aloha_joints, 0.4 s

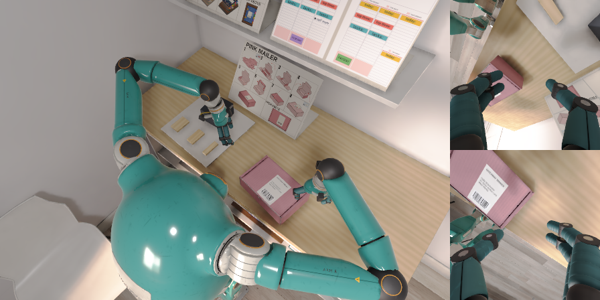R joints 64 81 -38 129 97 -91 116, 370 -241 193, 3 13 -99, 60 -79 -8, 71, tips 0 -44 145, 12 44 146, -12 43 147. L joints 100 77 -78 127 99 -69 -71, 397 152 200, 8 -23 -97, 80 60 -7, 70, tips 0 44 146, 12 -44 147, -12 -43 147. Torso joints 460. Base. Camera -91 -382 1190, 35 42 -84, 66 -74 -9
[1.749, 1.340, -1.361, 2.210, 1.734, -1.199, -1.243, 0.55, 0.000, 0.044, 0.146, 0.012, -0.044, 0.147, -0.012, -0.043, 0.147, 1.123, 1.406, -0.656, 2.248, 1.688, -1.583, 2.033, 0.56, 0.000, -0.044, 0.145, 0.012, 0.044, 0.146, -0.012, 0.043, 0.147, 0.460, 0.000, 0.000, 0.000]

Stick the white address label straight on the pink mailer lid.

[1.746, 1.343, -1.365, 2.200, 1.747, -1.202, -1.243, 0.56, 0.000, 0.044, 0.146, 0.012, -0.043, 0.147, -0.012, -0.043, 0.147, 0.977, 1.561, -0.526, 2.232, 1.789, -1.516, 1.720, 0.56, 0.000, -0.045, 0.145, 0.012, 0.044, 0.146, -0.012, 0.044, 0.146, 0.461, 0.000, 0.000, 0.000]
